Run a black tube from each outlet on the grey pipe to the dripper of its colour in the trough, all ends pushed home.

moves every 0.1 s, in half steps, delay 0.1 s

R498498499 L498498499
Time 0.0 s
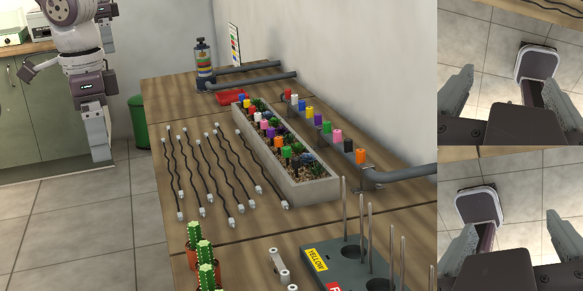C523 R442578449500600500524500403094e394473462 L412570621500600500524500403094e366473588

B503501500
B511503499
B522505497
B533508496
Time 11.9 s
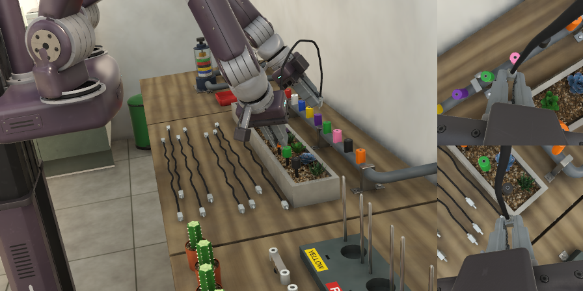C523 R523609511533581549590489457011e471500490 L554611561559579482455514412011e472514582

R529530558530522501500 L551532421469480491500
R523538552527520502500 L542538435471482491500
R516534538521516501500 L528536455479486494500
R507524526513510500500 L515526471487492495500
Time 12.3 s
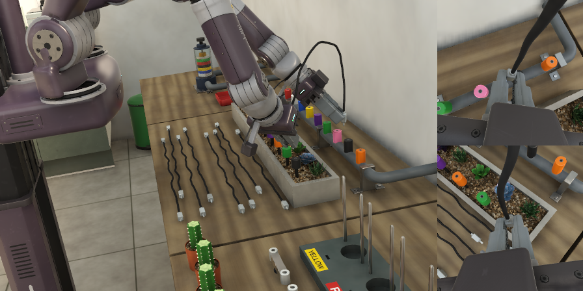C523 R529616520539572558584499445011e477511492 L563618548565572477466500406011e474530576

R500512513506506500500 L502514488493496497500
R496504505
hold
hold
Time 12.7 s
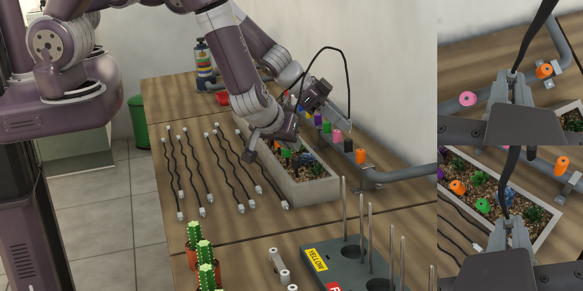C523 R529617521540571559583500444011e477513492 L563620547566571476467498406011e474533576

hold
hold
R497498503
L495498502
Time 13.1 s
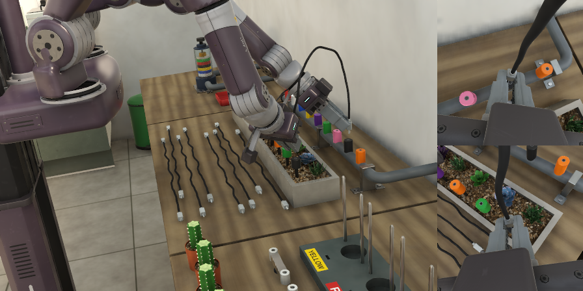C523 R529617521540571558583500444011e477513492 L563620547566571476467498406011e474533576

hold
hold
hold
R497502501 L494502500
R497506501 L493506497
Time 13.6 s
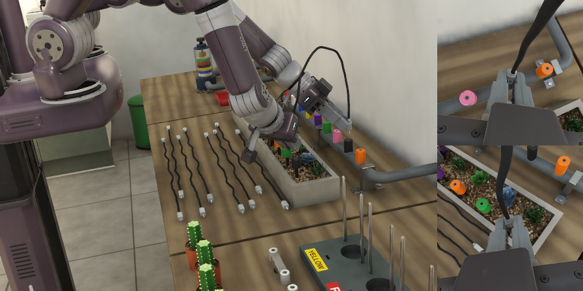C523 R529617522540571558583500444011e478513492 L563620547566571476467498406011e474533576

R497512501 L493512497
R500514500 L493516497
R500516500 L493518497
R497514501 L496512499
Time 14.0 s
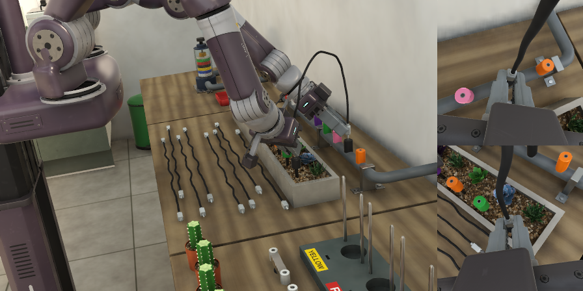C523 R529621521539571559583500444011e479516492 L562624546566571476467498406011e473537575

R497508501 L497508501
R497506501 L495508502
hold
hold
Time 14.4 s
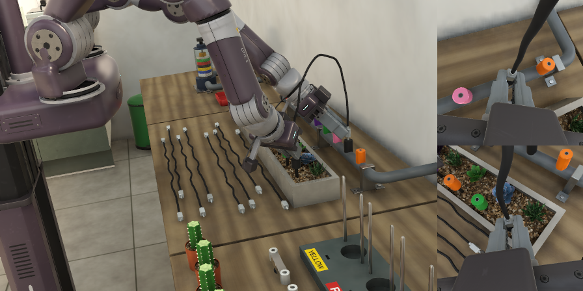C523 R529621521540570559583500444011e479518492 L562624546567570475467498406011e473539575

L497506501501500503500
hold
hold
R497504501 L496508500
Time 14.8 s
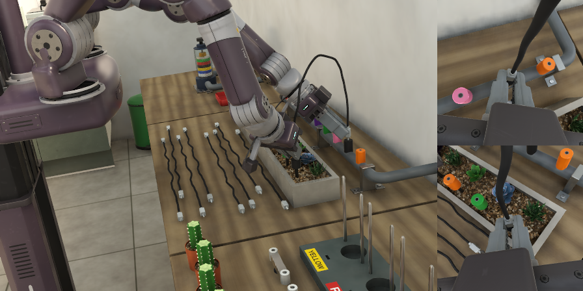C523 R529622521540570559583500444011e479518492 L562624546566571476467498406011e473538575

R499506504 L497510501
R499510504497500503500 L497516501501500503500
R499514504 L497520501
R499520504 L499524502
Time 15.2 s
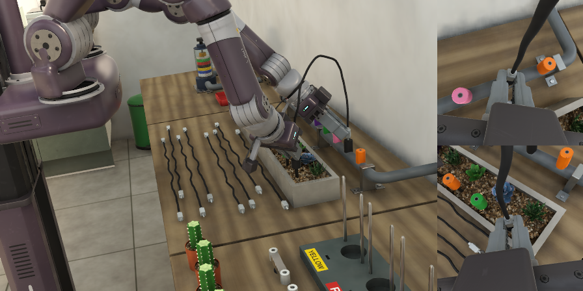C523 R529622521540571558583500444011e479518492 L562625546566571476467498406011e474539575

R500524504497500503500 L500528500500500504500
R500526504 L500532500502500507500
R500526506 L500536500
R500524506495498507500 L500538500
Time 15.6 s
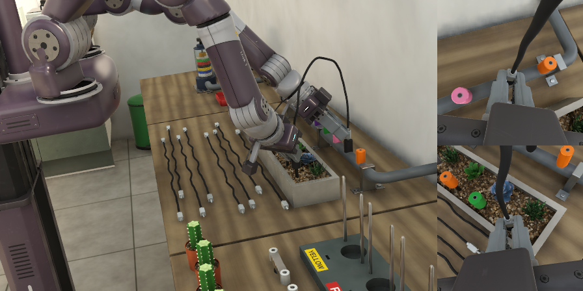C523 R529623521541570558582499443011e480520492 L562626546566571476467498406011e475540575

R502526507 L500532500
hold
hold
R499514504499500504500 L498518499500500504500
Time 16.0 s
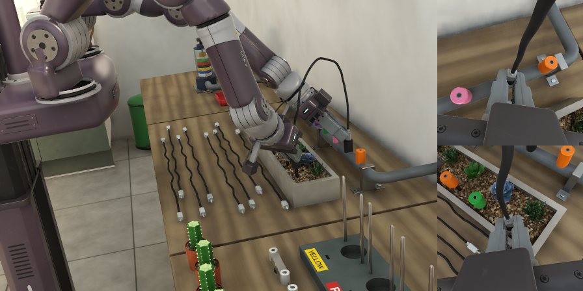C523 R529623521541571558583499444011e480520492 L562626546566571476467499406011e475541575

R499502502501500503500 L496504500499500502500
R497500501 L496500500
R497500501499498502519 L496500500500500500519
L497500501500500500500
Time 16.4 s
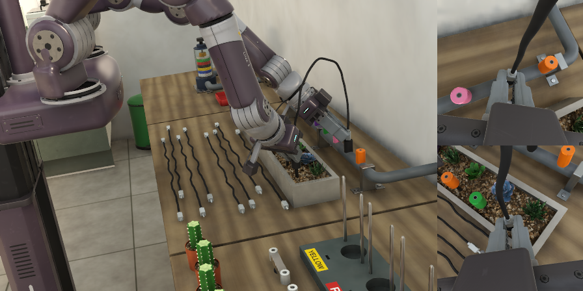C523 R529623521539570559583501444023e480519491 L562626546566571476467498406016e473540575

hold
hold
R497496503
hold
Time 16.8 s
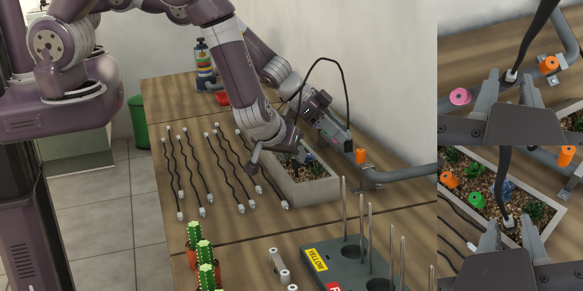C523 R529623521539571559583501444030e480519492 L562627546566571476467498406030e474540575

R496496500 L493496502
R493492495 L488492504
R488482487 L480482507
R481468478498500499500 L467468513502500501500
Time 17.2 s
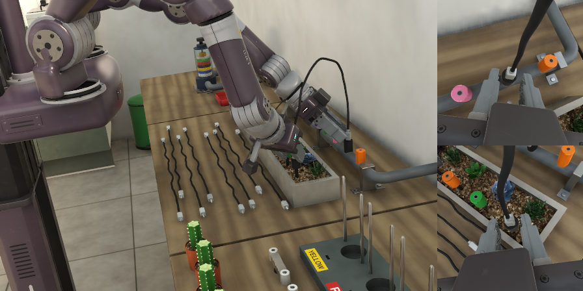C523 R527621519539571559583500444030e479517491 L560624547566571476467498406030e472538576

R475460469494500500500 L457458518506500502500
R473464470489498502500 L451460522514502508500
R474474477482494502500 L451468528523504513500
R475486486477492504500 L452478537528506517500
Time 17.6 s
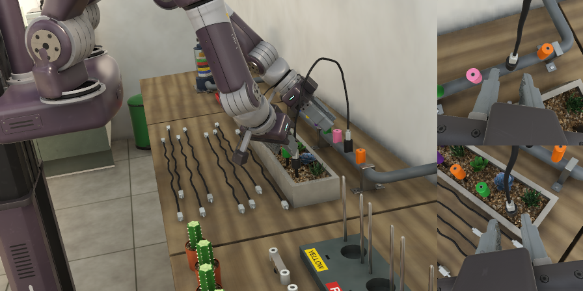C523 R522614513537577552584496446030e474508489 L551617552561577483465508407030e466526577

R475496493473492505500 L450484543531506520500
R473500498470492506500 L444488552533506521500
R470502501470490506500 L438490558535508522500
R466506504470490506500 L431492564532508523500
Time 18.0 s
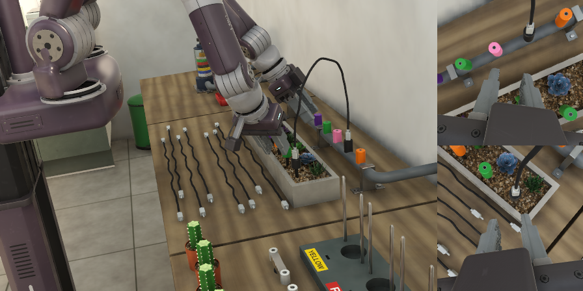C523 R517615513532586539587489452030e471501494 L541614561551586497459521411030e466514577

R465510508470490506512 L426494571532508523512
R463512512470488506500 L422498575531510525500
R463512514470488506500 L420500581531510525500
R461512513470488506500 L417502584529510524500
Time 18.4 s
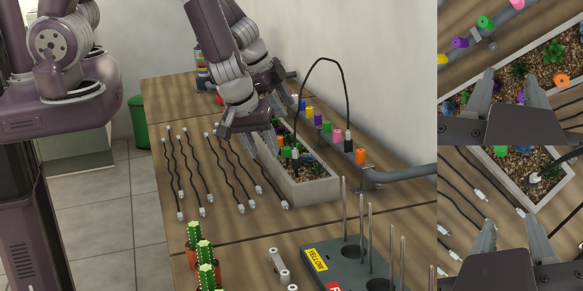C523 R510617515526594522591484462042e469499502 L526614576536592514449533421042e463506579

R460512515470488506500 L416502588529512526500
R459514517469488508500 L414504587527512525500
R459514517469490508500 L414508587527512525500
R460514515472488506500 L416510588525512524500
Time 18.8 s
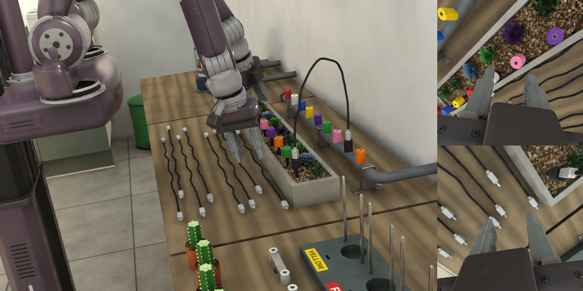C523 R501621518519598500595481475042e469498513 L507615597521593531434537434042e460502584

R460514515472488506500 L416510588524512526500
R462512516472488507500e506506534 L414510587522512526500e503498527
R462512516470488506500 L414512585522514526500
R462512516467488507500 L415516583522514526500
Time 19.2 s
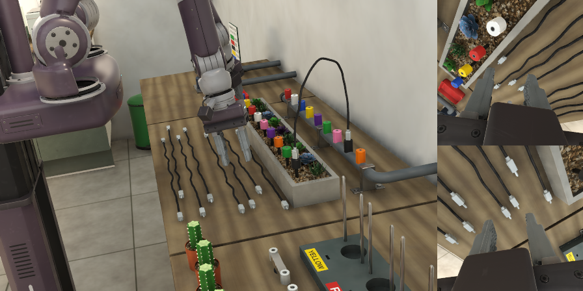C523 R494624522516597480598482488042e469500524 L490618615508589544422533447042e460501590

R460512515469486508500 L415518583520514527500
R463512512469486508500 L417518584520516527500
R463514512467486509500 L418520580520516527500
R466516511467486509500 L420524577519518529500
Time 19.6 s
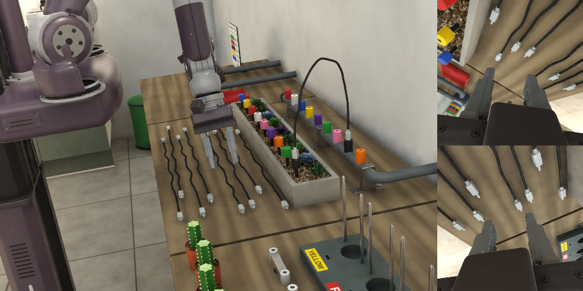C523 R486626525512590459599487501042e468505539 L473623632498583555411524460042e460506598

R469516510467486509500 L426528572519518529500
R471518508465486508500 L432530566517518528500
R474520505465486508500 L437532560515518527500
R477524504469488508500 L444536552514518526500
